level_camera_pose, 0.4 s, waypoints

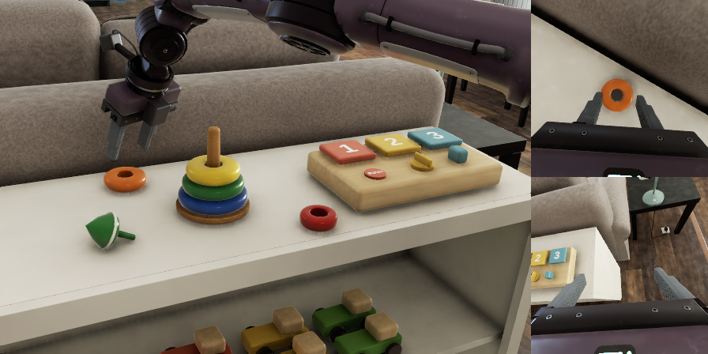R 670 220 1054, -38 73 56, 89 12 44, 110. L -203 389 935, -31 92 25, 63 0 77, 53. Camera 462, 2 42 91, 100 -5 0
R668555514462573556589512544110 L449597484469592525563500577053

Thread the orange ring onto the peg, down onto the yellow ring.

R668555514461573556589513544110 L447600485469592525563500577092
